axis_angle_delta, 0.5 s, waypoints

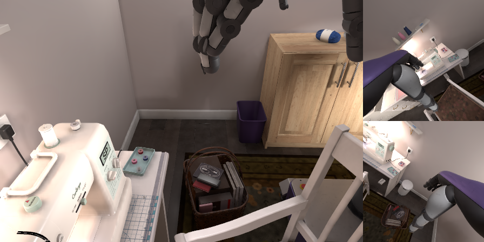R 650 -132 444, 0 0 -100, 100 0 0, 168, tips 26 -19 216, 37 182 218, 7 183 219, -22 184 213, -49 181 180. L 709 486 504, 0 0 -100, -100 0 0, 168, tips 26 18 216, 37 -182 218, 7 -183 219, -22 -184 213, -49 -181 180. Camera 817 845 630, 9 -81 -57, -100 -8 -4

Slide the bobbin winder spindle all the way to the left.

right position: 0.0 -0.1 -7.5; rotation: -0.88 -0.36 -0.33 0.2; index: 0.0 0.0 0.0; middle: 0.0 0.0 0.0; ring: 0.0 0.0 0.0; little: 0.0 0.0 0.0
left position: 0.1 -0.1 -7.4
